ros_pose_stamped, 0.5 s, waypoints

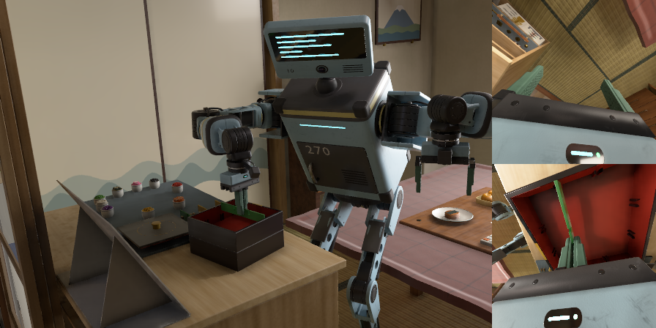R 569 -54 115, -1 0 -100, 99 -16 -1, 3. L 355 445 188, 0 0 -100, -25 97 0, 110. Base. Camera 1615 773 613, -77 -59 -26, -59 80 -6
right_pose: {position: {x: 0.5694, y: -0.0540, z: 0.1152}, orientation: {x: -0.762, y: -0.647, z: 0.003, w: 0.001}}
right_gripper: {position: 0.0028}
left_pose: {position: {x: 0.3547, y: 0.4455, z: 0.1882}, orientation: {x: -0.125, y: 0.992, z: 0.002, w: 0.002}}
left_gripper: {position: 0.1100}
base: {forward: 0.0000, left: 0.0000, turn_left: 0.000}

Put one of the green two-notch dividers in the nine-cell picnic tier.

right_pose: {position: {x: 0.5691, y: -0.0538, z: 0.0906}, orientation: {x: -0.745, y: -0.667, z: 0.003, w: 0.001}}
right_gripper: {position: 0.0000}
left_pose: {position: {x: 0.3548, y: 0.4457, z: 0.1882}, orientation: {x: -0.125, y: 0.992, z: 0.002, w: 0.002}}
base: {forward: 0.0001, left: -0.0001, turn_left: 0.000}
